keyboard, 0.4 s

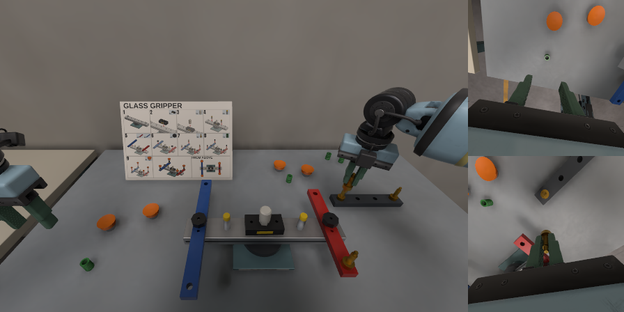R 319 367 374, 0 100 1, 88 0 -48, 11. L -382 318 212, 1 100 0, 100 -1 0, 51. Base. Camera 537, 0 61 79, 100 0 0

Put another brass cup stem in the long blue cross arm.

R> a83 r25 s46 q6 x11
